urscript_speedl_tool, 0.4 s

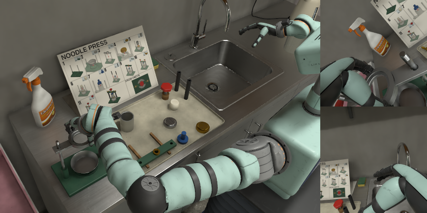R 409 652 1064, -76 60 -26, -35 -3 94, 81, tips 13 -10 103, 18 89 104, 3 90 105. L -201 805 634, -5 100 2, 82 5 -57, 73, tips 13 4 105, 18 -82 105, 3 -82 105. Base. Camera 996, 6 71 70, 100 -8 0

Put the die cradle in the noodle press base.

speedl(in_tool([0.000, 0.000, 0.000, 0.00, 0.00, 0.00]), a=5) # right
rq_move(0) # right
set_thumb([0.000, 0.000, 0.000]) # right
set_index([0.000, 0.000, 0.000]) # right
set_middle([0.000, 0.000, 0.000]) # right
speedl(in_tool([0.002, 0.009, 0.182, 0.00, 0.00, 0.00]), a=5) # left
rq_move(71) # left
set_thumb([0.000, 0.000, 0.000]) # left
set_index([0.000, 0.000, 0.000]) # left
set_middle([0.000, 0.000, 0.000]) # left
set_base([0.000, 0.000, 0.000])
